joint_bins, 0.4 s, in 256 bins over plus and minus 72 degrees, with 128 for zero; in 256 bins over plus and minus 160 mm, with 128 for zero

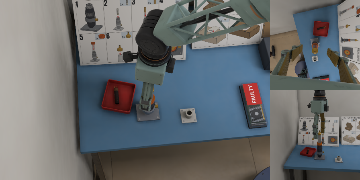R joints 30 37 105 0 38 169, 682 -378 211, 1 0 -100, -33 -94 0, 118. Torso joints 148. Camera 792 142 1362, -5 -41 -91, -99 10 1

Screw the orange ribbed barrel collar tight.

128 119 122 128 143 128 173 128
